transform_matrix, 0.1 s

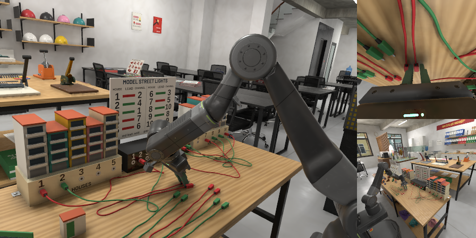R 575 49 18, -8 -49 -87, 99 -15 -1, 17. Base. Camera 49 663 466, 66 -71 -26, -71 -70 8
matrix: 0.128 0.989 -0.081 0.575 0.856 -0.151 -0.494 0.049 -0.501 -0.006 -0.866 0.018; gripper: 0.017
base: 0.000 0.000 0.000

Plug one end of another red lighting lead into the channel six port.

matrix: 0.132 0.989 -0.074 0.575 0.856 -0.151 -0.494 0.048 -0.500 0.001 -0.866 0.018; gripper: 0.000
